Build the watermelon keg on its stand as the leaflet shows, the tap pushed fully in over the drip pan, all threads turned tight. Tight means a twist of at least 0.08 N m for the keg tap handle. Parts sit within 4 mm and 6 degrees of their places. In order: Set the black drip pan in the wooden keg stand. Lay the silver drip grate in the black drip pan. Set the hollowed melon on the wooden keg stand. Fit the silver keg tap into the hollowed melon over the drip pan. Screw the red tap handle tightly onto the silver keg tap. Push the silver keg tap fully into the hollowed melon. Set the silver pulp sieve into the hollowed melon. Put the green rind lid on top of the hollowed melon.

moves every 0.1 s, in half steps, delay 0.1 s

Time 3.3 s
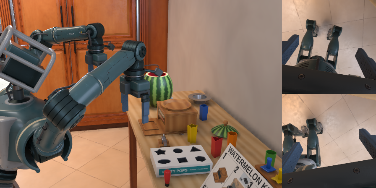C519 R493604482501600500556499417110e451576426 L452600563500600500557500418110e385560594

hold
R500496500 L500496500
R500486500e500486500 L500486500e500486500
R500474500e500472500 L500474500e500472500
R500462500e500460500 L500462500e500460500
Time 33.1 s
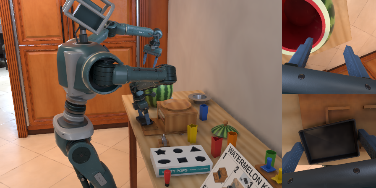C519 R504685656523597508536500407102e528601594 L509626743475597509409474532060e449563725

R500500500500500500496
hold
R500500500500500500496
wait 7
R498490499
R501480498500502500500
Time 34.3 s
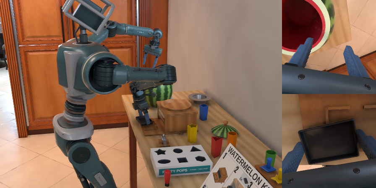C519 R504685656523597508536500407099e528601594 L509626743475597509409474532060e449563725

R505478489500506500500
R513482477500510500500
R518488466500514500500
R520494460500518500500
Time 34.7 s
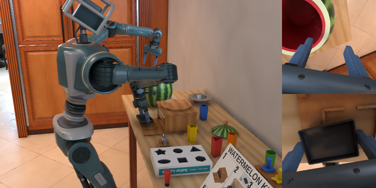C519 R505681654523597507532500405099e529598592 L509626743475597509409474532060e449563725

R520498458500518500500
R519498462500518500500
R513498475
hold
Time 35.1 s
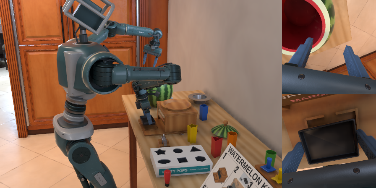C519 R509680646524597505520500402099e532597585 L509626743475597509409474532060e449563725

hold
hold
R506512502498502508500
R512524503498502516500
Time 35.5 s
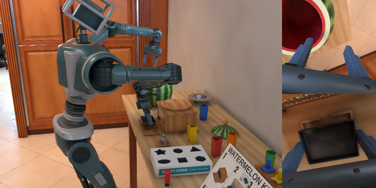C519 R510680645524597504518500402099e533597584 L509626743475597509409474532060e449563725

R512520503
hold
hold
hold
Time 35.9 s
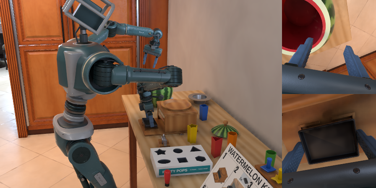C519 R512684645517599503518500402099e533599582 L509626743475596509409474532060e449563725

R501506498
R501510498499498502500
R502510499
R506504500500500500500
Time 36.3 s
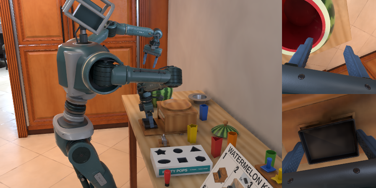C519 R511685645516599503518500402099e533600582 L509626743475597509409474532060e449563725

hold
R502500501501500498500
R498504501503500490500
R496508501502500484500
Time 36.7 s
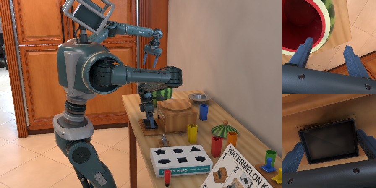C519 R512685645517599503518500402099e533600582 L509626743475597509409474532060e449563725

R496508499502500486500
R498504499
hold
hold
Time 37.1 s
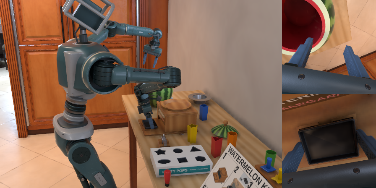C519 R512686645525597504518500402099e532601584 L509626743475597509409474532060e449563725

R498502499500500500511
hold
hold
hold
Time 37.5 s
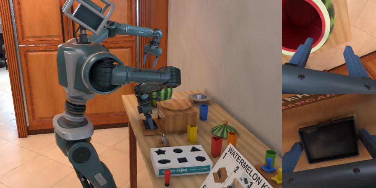C519 R512686645525597504518500402110e532601584 L509626743475597509409474532060e449563725

R501486498
R501458498
R504428493502504501500
R505410481501512502500
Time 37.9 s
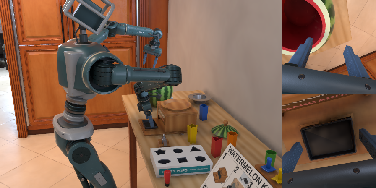C519 R512681644525597505518500402110e533599584 L509626743475596509409474532060e449563725

R512402466501518504500
R521406454501520504500
R533418443499522504500
R542434433499522504500
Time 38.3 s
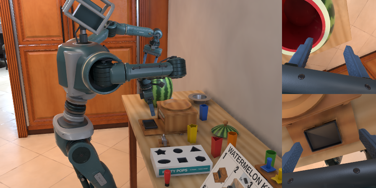C519 R515661637523597503505502400110e536587574 L509626743475597509409474532060e449563725

R552450425499522502500
R561464422501522502500e497476399
R566478419501520502500e490484395
R568492419499520502500e486494403
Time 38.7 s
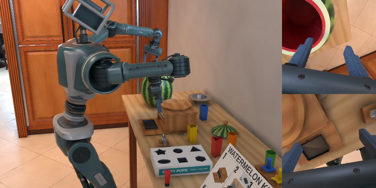C519 R526651621521598500489502401110e537580554 L509626743475597509409474532060e449563725

R571500418499522502500
R573502419499522502500
R575504419499522502500
R574502423499522502500
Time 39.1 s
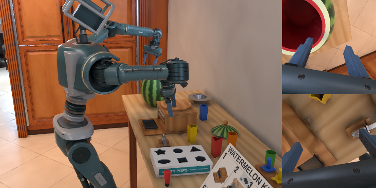C519 R540651604519598497474502403110e533580534 L509626743475597509409474532060e449563725

R575500424499522502500
R577500424500520500500
R579500425500520500500e476500458
R579498427500522500500
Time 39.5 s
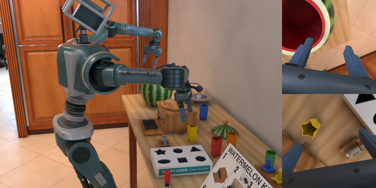C519 R556651587517598495460502408110e527583521 L509626743475597509409474532060e449563725

R581496427500522500500
R583496428499522502500
R584498430498522501500
R583502432498520499500
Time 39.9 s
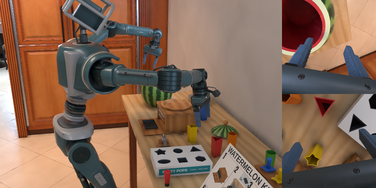C519 R575650570514599492444501417110e524583515 L509626743475597509409474532060e449563725

R583510432498520499500
R580520431498520499500
R577534432498522499500
R570550436499522498500e517514528
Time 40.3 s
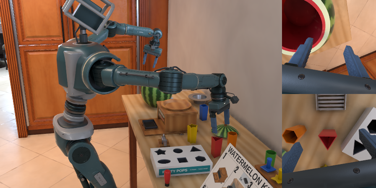C519 R590653557512599489434500425110e525585517 L509626743475597509409474532060e449563725

R557568445499520498500
R545582450498520499500
R528572466498516499500
R513538485
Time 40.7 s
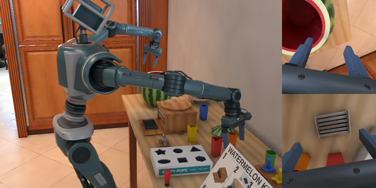C519 R600668546510599487424499436110e529590523 L509626743475597509409474532060e449563725

R503510497501502498500
hold
R499500502
hold
hold
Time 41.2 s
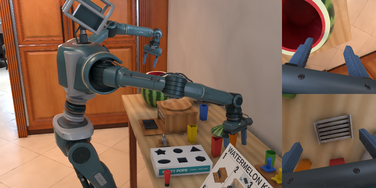C519 R601670545511598487422500437110e530593525 L509626743475597509409474532060e449563725

R499500502
hold
R499500502
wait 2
R496528491499504502500
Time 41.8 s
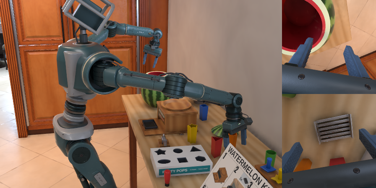C519 R601670545511598486422500437110e530593525 L509626743475597509409474532060e449563724

R493554481501506502500
R492560483
R496548491
R499542498
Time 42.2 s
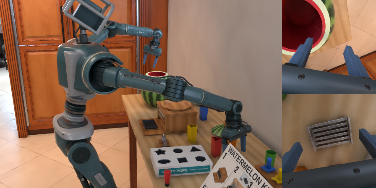C519 R600679542509599487421499439110e530596526 L509626743475596509409474532060e449563725

R498538499
R500524500
hold
hold
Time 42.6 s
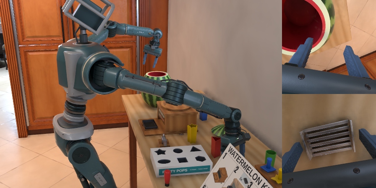C519 R600686542509599487421499439110e530600528 L509626743475597509409474532060e449563725

R500500500500500500497
hold
R500500500500500500497
hold
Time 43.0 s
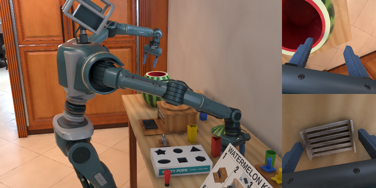C519 R600686542510599487421499439107e530600528 L509626743475597509409474532060e449563725

R500500500500500500497
hold
R500500500500500500497
hold
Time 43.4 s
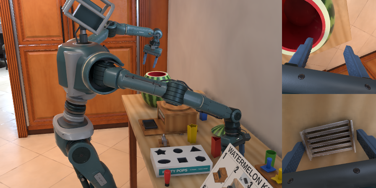C519 R600686542510599487421499439101e530600528 L509626743475597509409474532060e449563725

R500500500500500500497
hold
R500500500500500500497
hold
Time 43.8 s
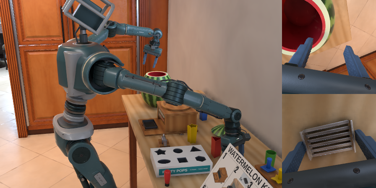C519 R600686542510599487421499439095e530600528 L509626743475597509409474532060e449563725

R500500500500500500497
hold
R500500500500500500497
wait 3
R500488500
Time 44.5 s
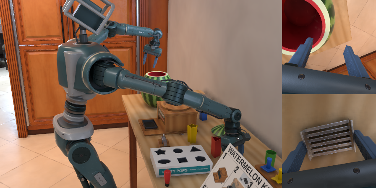C519 R600686542510599487421499439091e530600528 L509626743475597509409474532060e449563724

R500472500
R502444501
R499420502
R490402512500492500500
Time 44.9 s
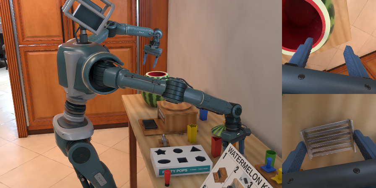C519 R600678542510599487421500439090e530598526 L509626743475596509409474532060e449563725

R478398527499484502500
R461400541499478502500
R447414549501478502500e477460464
R432428556501478502500e476466466
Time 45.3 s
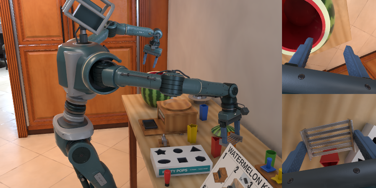C519 R594658548511599488428499430090e526588519 L509626743475596509409474532060e449563724

R423440561501478502500e480472474
R417454566501478502500
R412462569501480502500
R408472568501480502500
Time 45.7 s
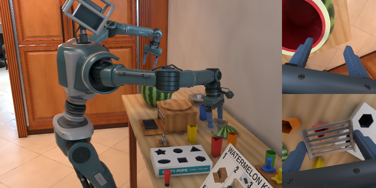C519 R579646561512599491440499420090e522582513 L509627743475596509409474532060e450563725

R406478567501478502500
R408484570501478502500
R409486572500478500500
R407490574500478500500e516484525
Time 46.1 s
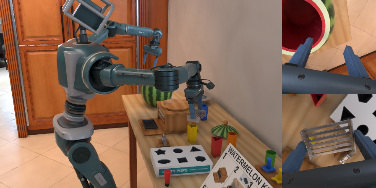C519 R560642576513599493453500412090e521581512 L509626743475596509409474532060e450563725

R409492574501478502500
R411498575501478502500
R412502577502478501500
R414506578500478500500
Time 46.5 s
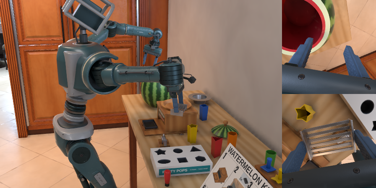C519 R541640591514599495468500405090e525578518 L509626743475596509409474532060e449563724

R416510578499478502500e536484581
R419516581500478500500e535484591
R423522582502478501500
R429532584502480501500
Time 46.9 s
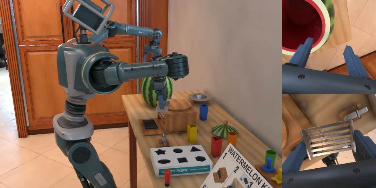C519 R524643608515599497483500401090e532575535 L509626743475596509409474532060e449563724

R437542584500480500500
R447554585501478498500
R458564584501478498500
R469574581502478499500
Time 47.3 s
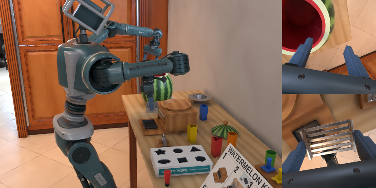C519 R512653626516599500498500400090e537579559 L509626743475596509409474532060e449563724

R483582576500478500500e490548589
R496590572501478498500e487548575
R503588563501478498500
R506556537
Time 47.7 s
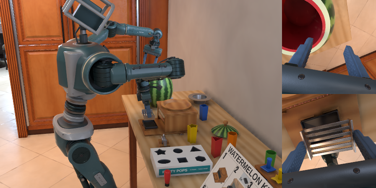C519 R509670642517599502514499401090e535589578 L509627743475596509409474532060e449564724

hold
hold
hold
hold
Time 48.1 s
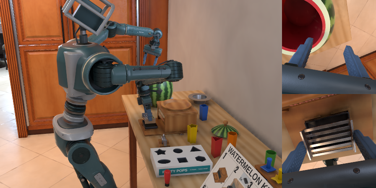C519 R509675645517599503518500402090e534593582 L509626743475597509409474532060e449564724

R500500500
hold
R501500498
R501500498
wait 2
R506512502500498508500
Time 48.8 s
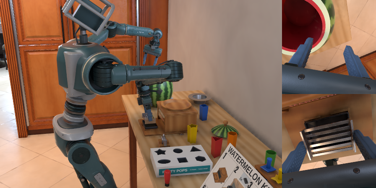C519 R509675644517598503518500402090e534593582 L509626743475597509409474532060e449564724

R512522503498498514500
R510518503499500512500
hold
R500500500
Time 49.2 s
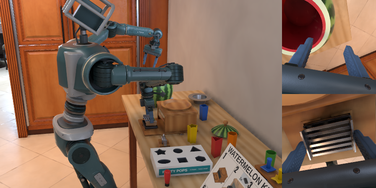C519 R511678645510600502518500402090e534596580 L509626743475596509409474532060e449564724

hold
hold
R501506498
R501510498
R502508499
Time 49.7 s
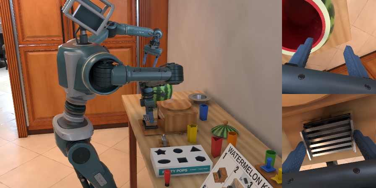C519 R511679645510599502518500402090e534596580 L509626743475597509409474532060e449564724

R504504501
R502508501500498492500
R498514499502498484500
R496516499504500487500
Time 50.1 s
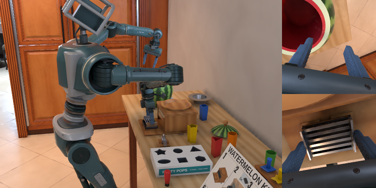C519 R512681645512599502518500402090e534597581 L509626743475596509409474532060e449564724

R498514499
R500508500
hold
hold
